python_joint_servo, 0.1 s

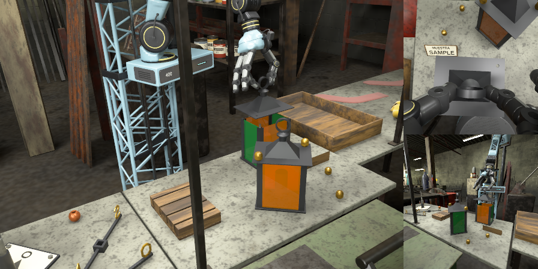R joints -38 14 -39 131 4 17 108, 611 -9 1091, 35 -12 -93, -33 -94 0, 36, tips 0 -31 176, 30 95 176, 0 28 178, -30 95 177. Torso joints 568. Base. Camera 1318 -1059 1486, -63 65 -42, 74 67 -6
arm.servo_j([-0.669, 0.248, -0.678, 2.292, 0.062, 0.296, 1.885])
arm.gripper.move(0.036)
arm.move_thumb(0.000, -0.031, 0.176)
arm.move_index(0.030, 0.095, 0.176)
arm.move_middle(0.000, 0.028, 0.178)
arm.move_ring(-0.030, 0.095, 0.177)
torso.move(0.568)
base.move(0.000, 0.000, 0.000)

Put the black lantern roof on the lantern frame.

arm.servo_j([-0.627, 0.261, -0.621, 2.303, 0.089, 0.258, 1.846])
arm.gripper.move(0.022)
arm.move_thumb(0.000, -0.008, 0.168)
arm.move_middle(0.000, -0.008, 0.163)
